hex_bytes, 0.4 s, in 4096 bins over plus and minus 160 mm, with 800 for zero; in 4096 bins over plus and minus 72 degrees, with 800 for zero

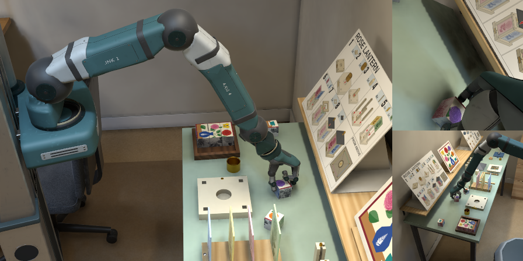R 210 1098 1164, -6 98 -19, 95 11 29, 23, tips 15 19 125, 15 71 125, 7 44 69. Base. Camera 1129, -2 60 80, 100 4 0

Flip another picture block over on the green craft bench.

7E180480481E9C7A7AEA8800800800800800800800800800800800800
